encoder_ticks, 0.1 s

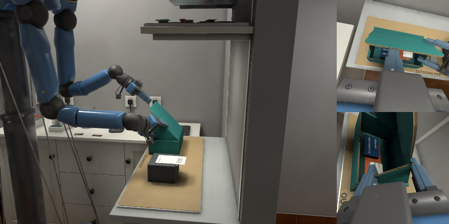R joints 1 0 85 64 -55 -128, 556 -61 135, 55 73 -41, 70 -14 70, 67. L joints -22 -10 126 -9 -67 11, 504 78 247, 75 -15 -65, -19 -98 0, 0. Torso joints 845. Base. Camera 523 -1387 562, 5 97 -25, 100 -6 0
2063,2051,3020,2774,1418,592,67,1795,1939,3477,1943,1284,2172,0,845,0,0,2048

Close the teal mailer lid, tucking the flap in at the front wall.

2063,2053,3017,2773,1414,592,61,1728,2039,3411,1902,1206,2224,0,845,0,0,2048
